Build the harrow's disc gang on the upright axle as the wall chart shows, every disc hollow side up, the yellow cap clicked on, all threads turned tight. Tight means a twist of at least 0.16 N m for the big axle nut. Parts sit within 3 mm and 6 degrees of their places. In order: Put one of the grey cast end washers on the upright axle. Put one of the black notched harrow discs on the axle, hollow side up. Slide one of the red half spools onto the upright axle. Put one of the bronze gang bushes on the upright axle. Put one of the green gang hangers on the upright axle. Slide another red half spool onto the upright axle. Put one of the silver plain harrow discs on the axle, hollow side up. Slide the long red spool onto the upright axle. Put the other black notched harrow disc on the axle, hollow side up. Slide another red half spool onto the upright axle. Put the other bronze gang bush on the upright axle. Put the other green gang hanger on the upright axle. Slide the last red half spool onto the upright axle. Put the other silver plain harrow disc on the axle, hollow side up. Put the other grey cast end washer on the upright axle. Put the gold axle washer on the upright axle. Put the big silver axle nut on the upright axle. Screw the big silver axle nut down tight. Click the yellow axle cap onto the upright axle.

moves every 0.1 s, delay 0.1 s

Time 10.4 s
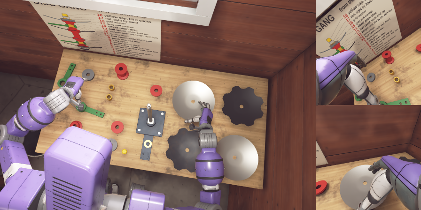C575 R548803321455582536563500578096t515488623i523605624m505606625r485561612e553769209 L420768336500600500484500401072t515512623i515395624m506456575r490460566e355752282

hold
Rr500499490
Rr500500497
hold
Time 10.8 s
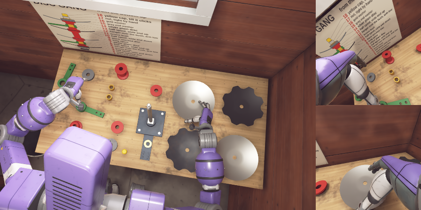C575 R548803321455582536563500578096t515488623i523606624m506606625r490540566e553769209 L420768336500600500484500401072t515512623i515395624m506456575r490460566e355752282

Rr500501498
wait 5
R500501499500501500500i501498501 L500501499i500502501
R501501494499504501500t500506501i501491501m500494500 L501505496500503498500t500494502i500510502
R500502489497508503500t500511501i500485501m500488500 L503511492499506496500t500492502i500509502
R499503484496512504500t500511501m500488500 L504519486498509494500t500493502i500510502m500500499r500500499
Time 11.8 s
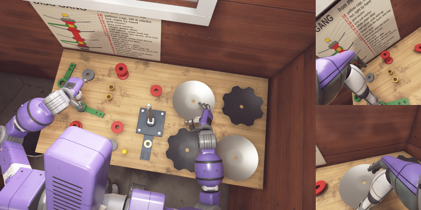C575 R548803319456582537566502575096t515491624i524599626m506603625r490540566e552769208 L421769335502600500481500402066t515510624i515401625m506456575r490460566e354753281

R500504480495515505500t500512500i500490500m500488500 L505524482498512492500t500498500i500501500
R500504478495516506500t500513500i500489500m500488500 L506528479497514490500t500497499
R500504478495516506500t500513500i500489500m500488500 L506530479496514490500
R500504477494517506500t500513500i500489500m500488500e490507487 L507532478495515490500t500496501i500504501
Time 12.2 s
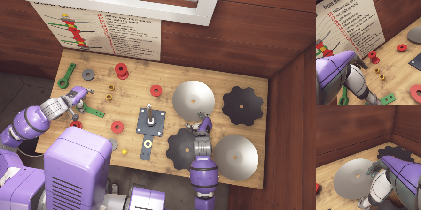C575 R548804311458581541581513558064t515506624i524584626m506587625r490540566e548773202 L424780326514599494463500407058t515504625i515404626m506456574r490460566e347756272

R500504477494517506500t500511500i500488500m500488500e490506488 L507531479495515490500t500486502i500516501m500500498r500500498
R500504478495517507500t500510500i500488500m500488500 L507530479495515490500t499500500i500500499m500500501r500500501
R500505478495517507500t500509500i500487500m500488500 L507531478494515491500t500502499m500500501r500500501
R500505478495516507500t500509500i500494500m500488500 L507531479493515492500
